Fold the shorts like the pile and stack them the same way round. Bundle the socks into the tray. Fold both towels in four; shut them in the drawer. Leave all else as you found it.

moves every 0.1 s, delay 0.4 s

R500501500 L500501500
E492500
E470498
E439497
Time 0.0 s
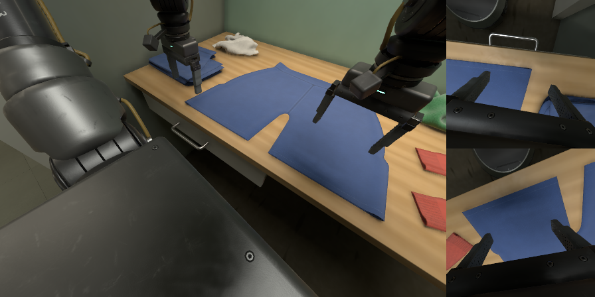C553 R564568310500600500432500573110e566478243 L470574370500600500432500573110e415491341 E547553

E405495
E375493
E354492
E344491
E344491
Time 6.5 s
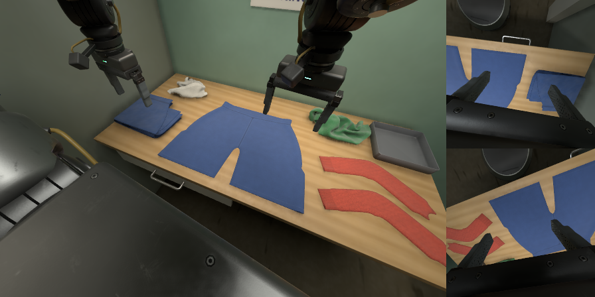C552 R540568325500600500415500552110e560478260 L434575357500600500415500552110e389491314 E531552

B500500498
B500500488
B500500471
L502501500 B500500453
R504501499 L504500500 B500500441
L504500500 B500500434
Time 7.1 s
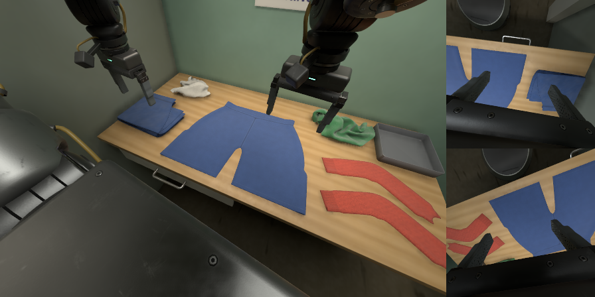C552 R541568324500600500415500553110e561478260 L434575357500600500415500553110e390491315 E532552

L502500500 B500500436
B500500445
B500500462
L497501499 B500500480
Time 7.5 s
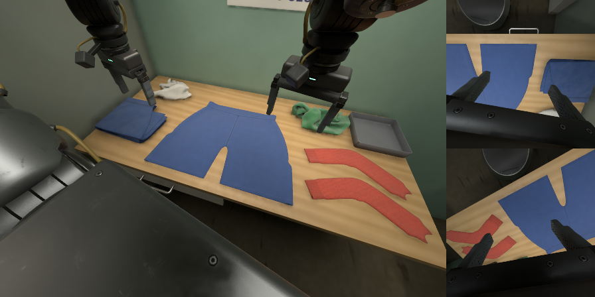C552 R541568324500600500415500553110e561478259 L435575357500600500415500553110e390491315 E532552

R497500500 B505500495
L497501499 B515500501
R499501502 B529500501
B541500501
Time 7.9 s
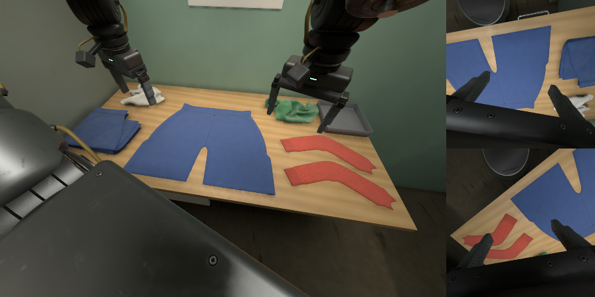C552 R541568324500600500415500553110e560478260 L435574358500600500415500553110e390491315 E532552

B552500501
B559500501
B565500501
L500501500 B567500502
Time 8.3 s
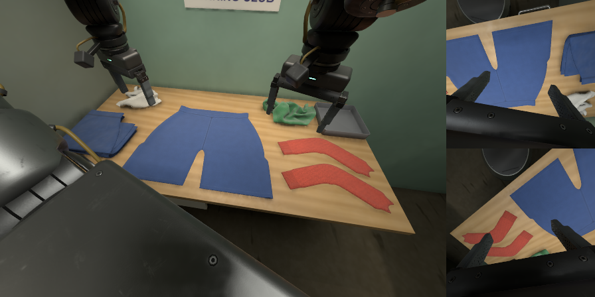C551 R541568325500600501415500553110e562478261 L435574358500600501415500553110e391491316 E532552

B567500502
B564500501
B557500501
B549500501
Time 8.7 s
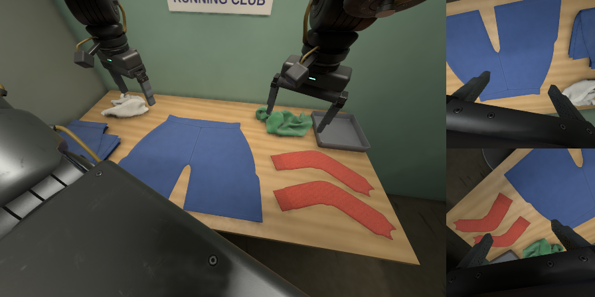C552 R541568324500600500415500553110e560478260 L434575357500600500415500553110e390491315 E532552

B537500501
B525500500
B512500500
B503500503
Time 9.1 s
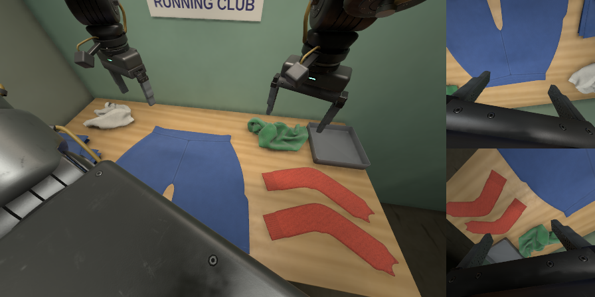C552 R541569324500600500415500553110e560478259 L434575357500600500415500553110e389491314 E531552

B499500511
B499500521
L499501500 B500500530
R499502502 L499502501 B500500539
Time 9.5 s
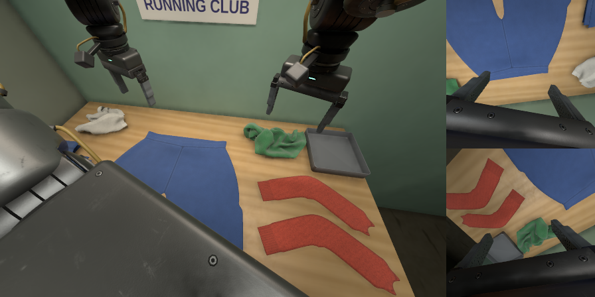C552 R541568324500600500415500553110e560478259 L434575357500600500415500552110e389491314 E532552

L499502501 B500500546
B500500554
B500500562
R499500499 L499500498 B500500568
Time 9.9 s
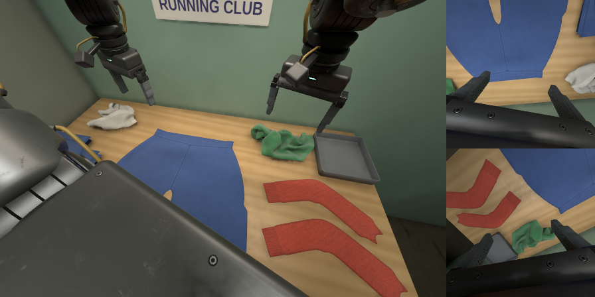C552 R541568325500600500415500553110e560478260 L434575357500600500415500553110e389491315 E532552

B500500573
R499501500 L499501500 B500500578
B500500582
B500500584
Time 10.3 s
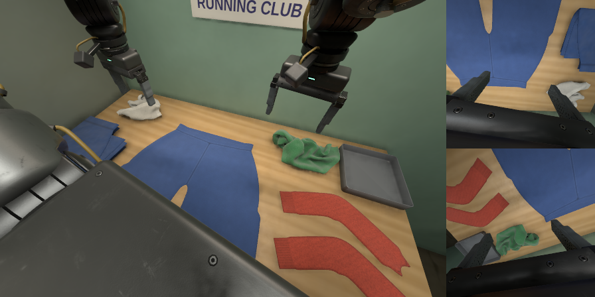C552 R541568325500600500415500553110e560478260 L434575357500600500415500552110e389491315 E532552

B500500588
B500500587
B500500588
B500500586
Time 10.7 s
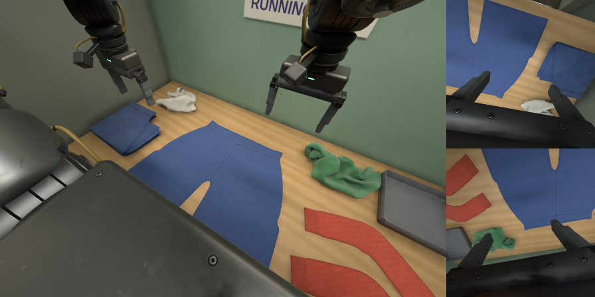C552 R540568325500600500415500553110e560478260 L434575357500600500415500552110e389491314 E532552

B500500583
B500500580
B500500577
B500500573
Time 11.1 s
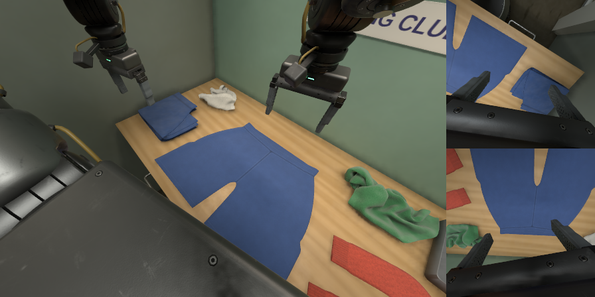C552 R540568325500600500415500553110e560478260 L434575357500600500415500553110e389491314 E532552

B500500567
B500500560
B500500552
R502501499 B500500545
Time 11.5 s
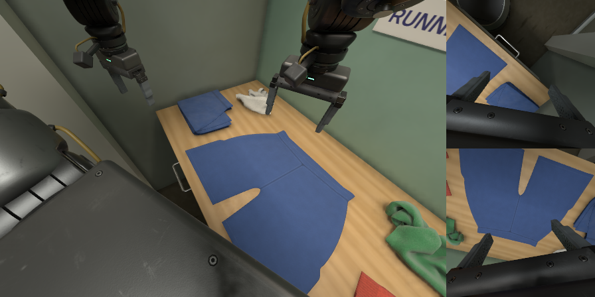C552 R540568325500600500415500553110e560478260 L434575357500600500415500553110e389491315 E532552

L502500500 B500500536
B500500527
L502501500 B500500519
R502501500 B500500510
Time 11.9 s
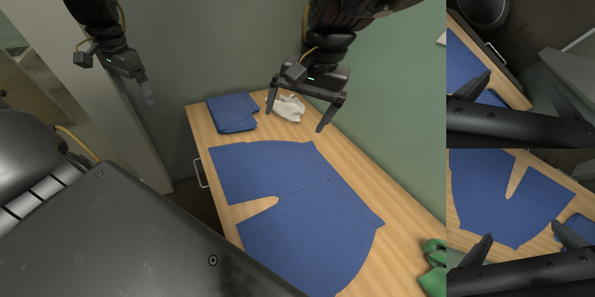C552 R540568325500600500415500553110e560478260 L434575357500600500415500553110e389491315 E532552

L502501500
hold
R501501499
hold
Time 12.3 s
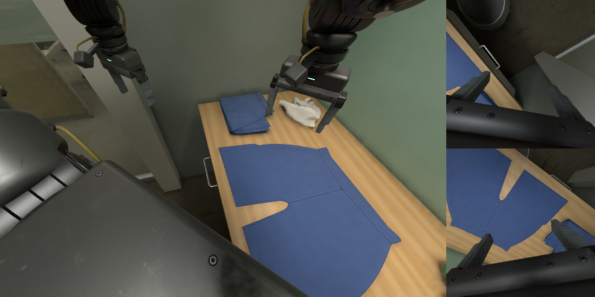C552 R541568325500600500415500553110e561478260 L434575357500600500415500553110e390491315 E532552

hold
hold
hold
hold
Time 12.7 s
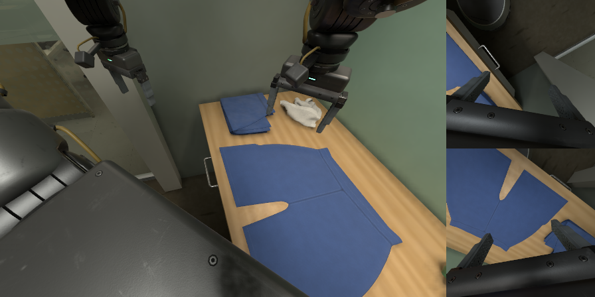C552 R541568324500600500415500553110e560478260 L434575357500600500415500553110e390491315 E532552

hold
R501501501500502500500
R501502505501505500500
R502503510502510501500
R504505515503515501500
R506506519504520502500
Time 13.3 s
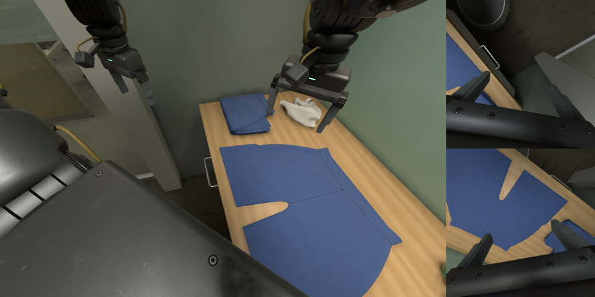C552 R541568325500600500415500553110e561478260 L434575357500600500415500553110e390491315 E532552

R508507523505525502500
R510508527505530503500
R512510530505534503500
R514513532506538504500
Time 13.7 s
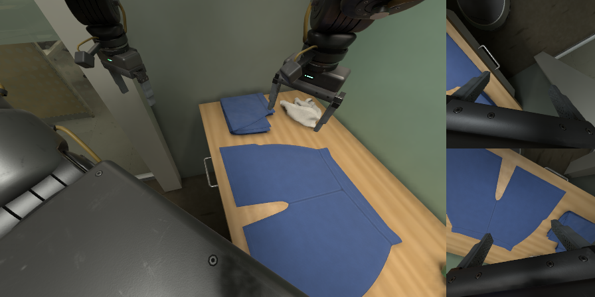C552 R542570330499600504427497569110e563481263 L434575357500600500415500553110e390491315 E532552

R517514533506542505500
R521516534506546506500
R524518534506549506500e510525519
R527521532506551506500e509526518
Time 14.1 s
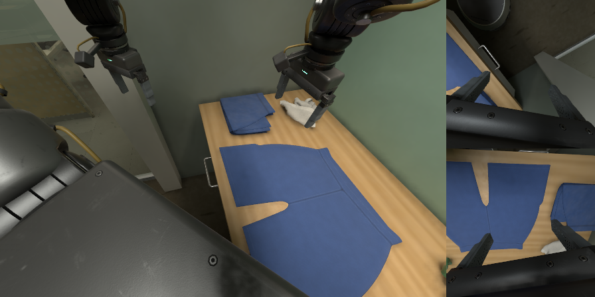C552 R547573342498599512467488594110e567488270 L434575357500600500415500553110e390491315 E532552

R530524530506553507500e510529518
R533527527507555507500
R535529523507555507500
R537530519506556507500
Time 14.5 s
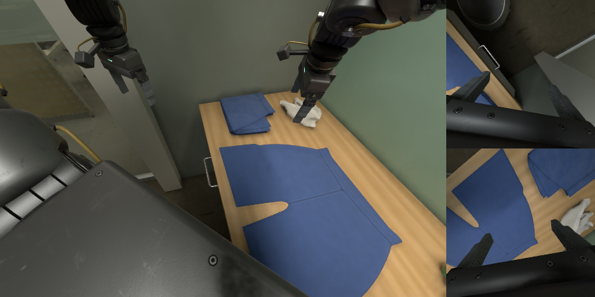C552 R556580355500598520534481592110e571498278 L434575357500600500415500553110e390491315 E532552

R538532514506555507500
R538534510506554506500
R537534505506553505500e506533511
R536534500506551505500e505531510
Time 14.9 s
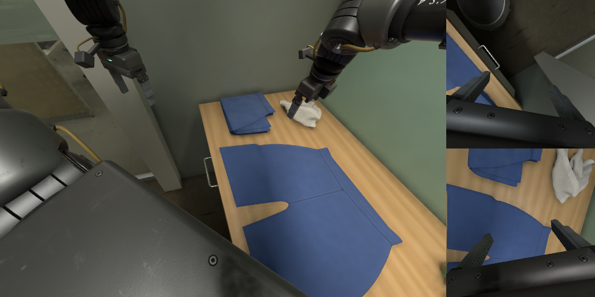C552 R570591365508597525590482540110e575512285 L434575357500600500415500553110e390491315 E532552

R534533496506548503500
R532533492505545502500
R529530490505541501500
R525528489504536501500
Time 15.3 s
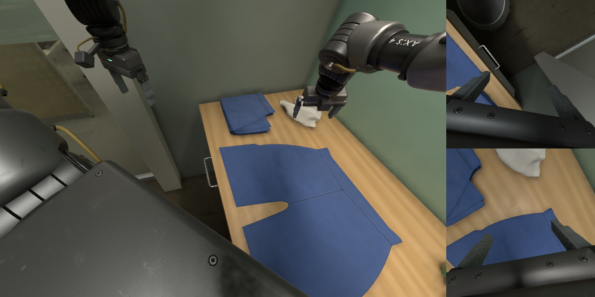C552 R585605367518596523594490467110e578526290 L434575357500600500415500553110e390491315 E532552

R522525488504532500500
R518522488503528499500
R515517489503523499500
R511514491502517499500
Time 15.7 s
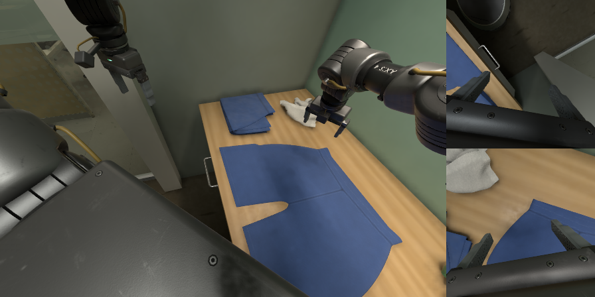C552 R597617364527595516560496420110e580538293 L434575357500600500415500553110e390491315 E532552

R508510493501512499500
R504506495501507499500
R502503498
R501501500500501500500
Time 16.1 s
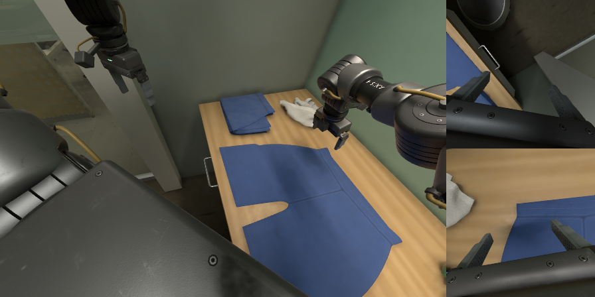C552 R603624359532594510530500404110e580545293 L434575357500600500415500553110e390491315 E532552

R500501500
hold
hold
hold
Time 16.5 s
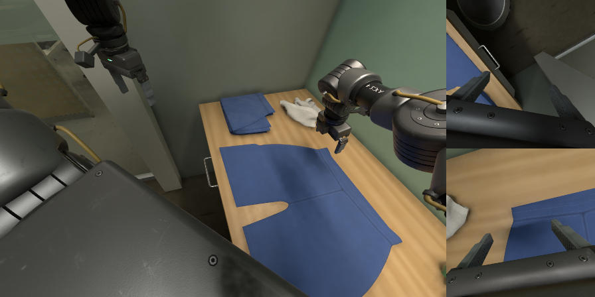C552 R604626358533594508523500403110e580547294 L434575357500600500415500553110e390491315 E532552

L499502499500501499500
L496504499500502498500
L492506500500504497500
L489509500500506496500
L486512498499508495500
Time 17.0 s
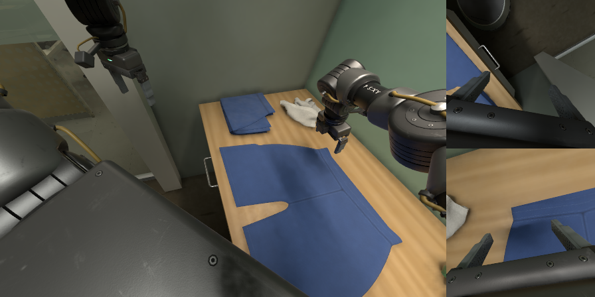C552 R604626358533594508523500403110e580547294 L434575357500600500415500553110e389491315 E532552

L486516497499509494500
L486520497499512493500e477524495
L488525496500515492500
L491528494500517491500
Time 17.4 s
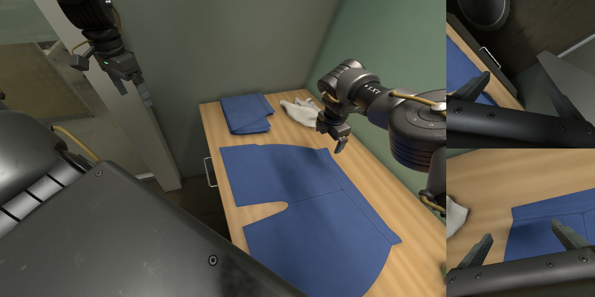C552 R604626358533594508523500403110e580547294 L431577357505600500419504558110e383497313 E532552

L495533493500520489500e475542499
L501537492500523488500e476547502
L508541492502526487500e481551506
L516542491503530487500e486554511
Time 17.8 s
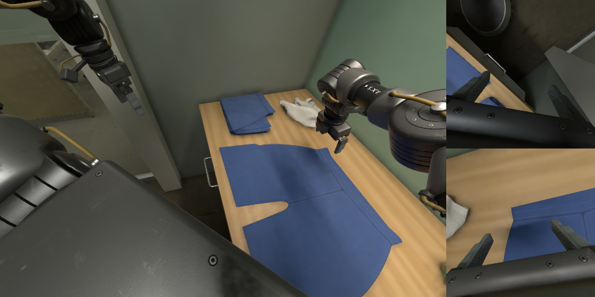C552 R604626358533594508523500403110e580547294 L426586356515599497432513572110e373508312 E532552

L524542490504533486500e493556516
L532542489505536485500e500556521
L540540488507539485500e507552526
L545536487509542485500e516548532
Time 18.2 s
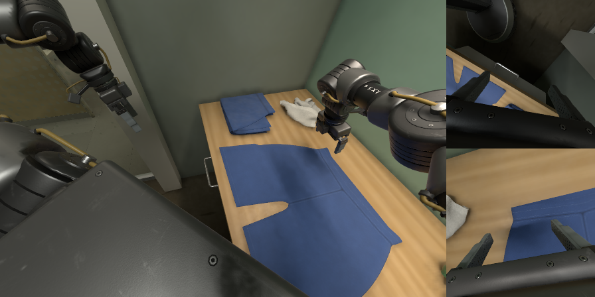C552 R604626358533594508523500403110e580547294 L427601353530595490462521590110e365529314 E532552

L548532486510544486500e522545535
L551528486512547485500e530538539
L552523487514548486500e537528540
L548518487515548487500e542518541
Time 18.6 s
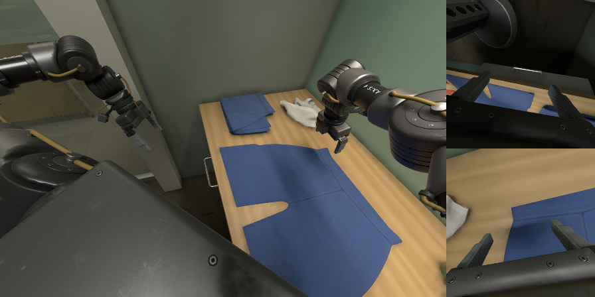C552 R604626358533594508523500403110e580547294 L441617348541588478517516597110e368550324 E532552

L544515488515549489500e546510539
L539511490516550490500e549501538
L533508493516549491500e550494535
L527506496516548493500e549486530
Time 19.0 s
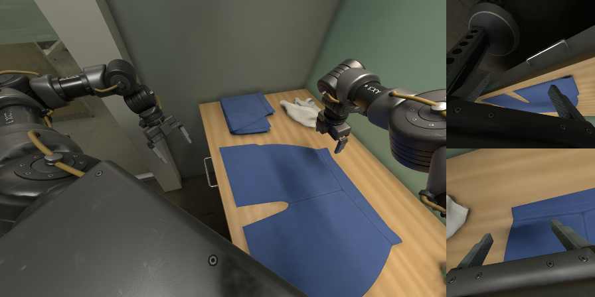C552 R604626358533594508523500403110e580547293 L461627343540585465574492566110e382563340 E532552

L520504500516546496500e549479526
L514501504515544498500e548474523
L509498508514542499500e543469517
L505497512513539501500e541468512
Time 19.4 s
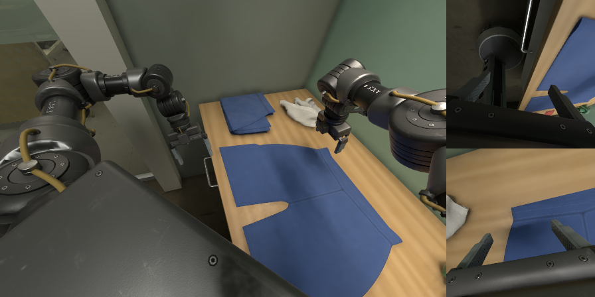C552 R604626358533594508523500403110e580547293 L476631339525589461596472500110e402561354 E532552

L502496514512535503500e537469509
L499494516511531504500e533470505
L498492516510528504500e529470502
L497492516508523505500e525472500
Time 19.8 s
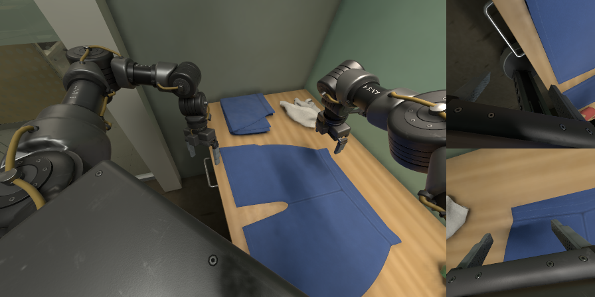C552 R604627358533594508523500403110e580548294 L481632341506595470576476439110e420550361 E532552

L496492514507519505500e521477499
L496493512505515504500e516483498
L497495509504511503500e512487498
L498497506503507502500
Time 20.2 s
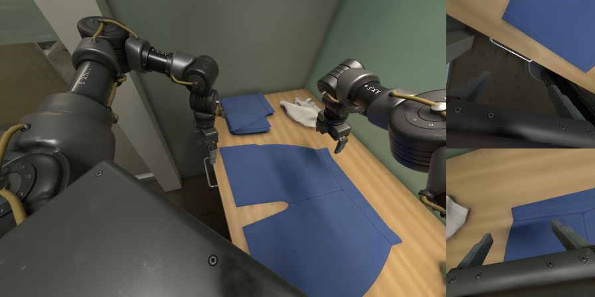C552 R604626358533594508523500403110e580547294 L481629348491599486543491410110e432537363 E532552

L499499503
hold
hold
hold
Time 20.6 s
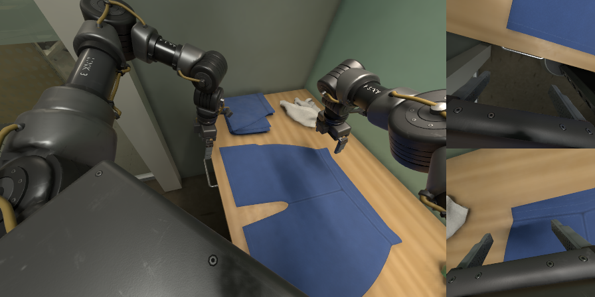C552 R604626358533594508523500403110e580547294 L480626353484599495525499403110e437531362 E532552

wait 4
R500501500500500500495 L508502501500500501495e512494500
R500502499500500500484 L518502504500500501484e524489499
R501505499 L529503507e533492499
R502508499500500500485 L535505508500500500478
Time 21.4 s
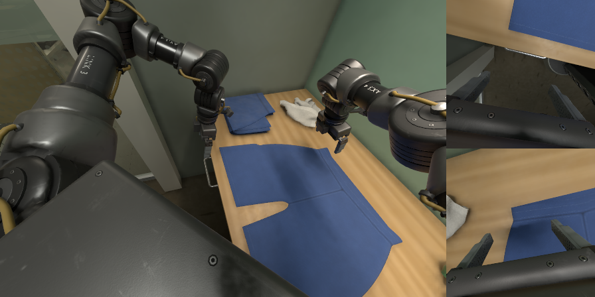C552 R604626358533594508523500403110e580547294 L480626353484599496524500403110e437531362 E532552

R501510499 L537508508
R501511499500500500490 L534510508500500500490
R501512499 L531512507
R501514499500500500493 L529513507501501500493
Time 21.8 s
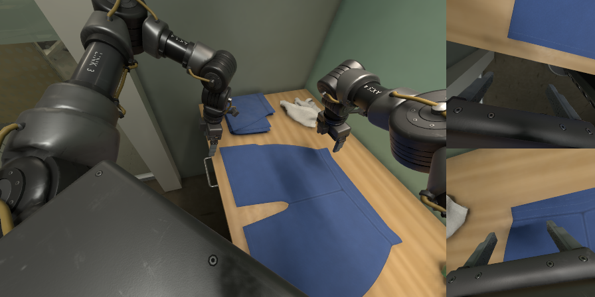C552 R605627358533594508523500403087e580548294 L488626355483598496524500403087e449529362 E532552

R501515499 L527515506
R501517499500499500496 L525518505500500500495
R501520499 L522524505
R501523499500500500497 L519529505
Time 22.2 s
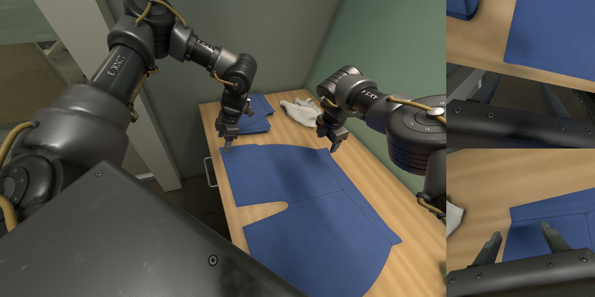C552 R605631358533594508523500403068e580551294 L501630358482598496524500403068e462533361 E532552

R501521499 L514528504
R501516499 L509521502
R500508499 L505512501
L501505500501500499497
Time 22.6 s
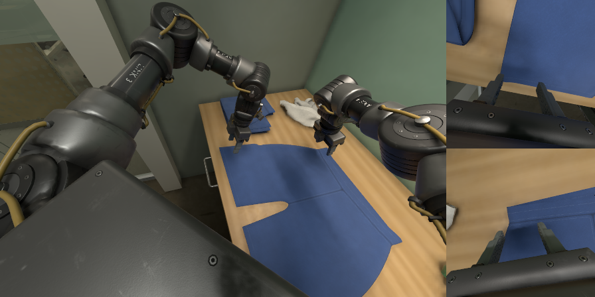C552 R605638357533594508524500403060e580556294 L511638360482598495523500403062e473540360 E532552

R500500500
hold
hold
hold
